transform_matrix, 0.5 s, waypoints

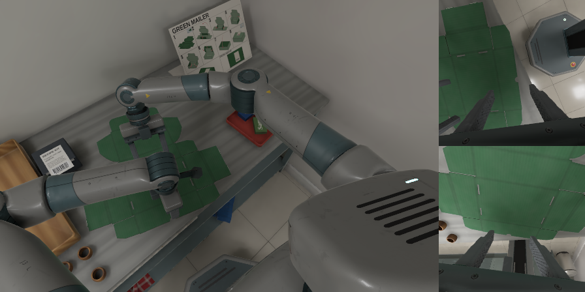R 576 43 148, -49 7 -87, -14 -99 -1, 80. L 432 62 145, 5 -1 -100, -99 14 -5, 80. Base. Camera 141 135 961, 40 -34 -85, -54 -84 7
right matrix: 0.860 -0.136 -0.492 0.576 -0.114 -0.991 0.074 0.043 -0.497 -0.008 -0.868 0.148; gripper: 0.080
left matrix: -0.137 -0.989 0.053 0.432 -0.991 0.137 -0.009 0.062 0.002 -0.053 -0.999 0.145; gripper: 0.080
base: 0.000 0.000 0.000

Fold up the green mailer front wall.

right matrix: 0.861 -0.135 -0.491 0.574 -0.114 -0.991 0.072 0.046 -0.496 -0.006 -0.868 0.149
left matrix: -0.137 -0.989 0.054 0.430 -0.991 0.137 -0.013 0.064 0.006 -0.055 -0.998 0.145
base: 0.013 -0.019 -0.005
